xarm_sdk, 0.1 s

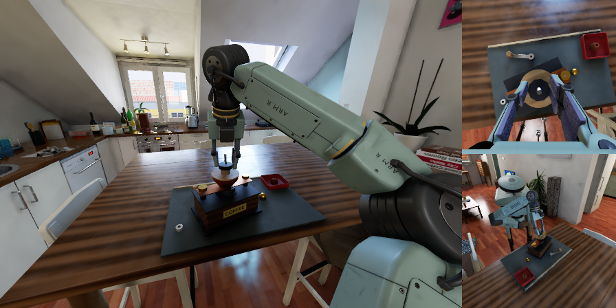R 656 132 187, 36 12 -92, 32 -95 1, 40. Base. Head 13 19. Camera 247 21 352, 92 21 -32, 22 -97 0
arm.set_servo_cartesian([656.4, 132.0, 187.0, 179.7, -22.5, 18.6])
arm.set_gripper_position(283)
base.move(0.0, 0.0, 0.0)
head.move(12.9, 18.9)

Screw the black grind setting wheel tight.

arm.set_servo_cartesian([654.2, 131.9, 187.1, 179.7, -22.5, 4.6])
arm.set_gripper_position(389)
base.move(-0.1, 0.1, 0.0)
